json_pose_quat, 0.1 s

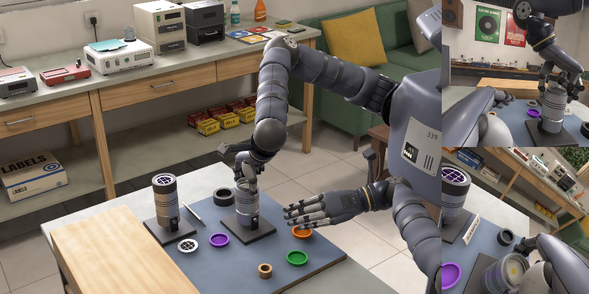R 532 -146 136, 1 0 -100, -8 -100 0, 52, tips 16 13 124, 25 80 125, 6 80 125, -11 43 56, -22 42 50. L 438 -35 108, 50 -65 -57, -86 -31 -41, 96, tips 15 12 123, 21 -106 124, 4 -106 125, -13 -107 122, -28 -104 102. Camera 987 809 814, -33 -82 -47, -92 40 -5
{"right": {"position": [0.532, -0.146, 0.136], "rotation": [0.001, -0.999, 0.039, -0.003], "gripper": 0.052, "thumb": [0.016, 0.013, 0.124], "index": [0.025, 0.080, 0.125], "middle": [0.006, 0.080, 0.125], "ring": [-0.011, 0.043, 0.056], "little": [-0.022, 0.042, 0.050]}, "left": {"position": [0.438, -0.035, 0.108], "rotation": [0.090, 0.670, -0.581, 0.454], "gripper": 0.096, "thumb": [0.015, 0.012, 0.123], "index": [0.021, -0.106, 0.124], "middle": [0.004, -0.106, 0.125], "ring": [-0.013, -0.107, 0.122], "little": [-0.028, -0.104, 0.102]}}

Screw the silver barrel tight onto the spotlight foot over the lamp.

{"right": {"position": [0.532, -0.145, 0.134], "rotation": [-0.003, -0.981, 0.195, -0.001], "gripper": 0.037, "thumb": [0.018, 0.040, 0.119], "index": [0.022, 0.066, 0.123], "middle": [0.006, 0.066, 0.122], "little": [-0.021, 0.041, 0.051]}, "left": {"position": [0.438, -0.036, 0.108]}}
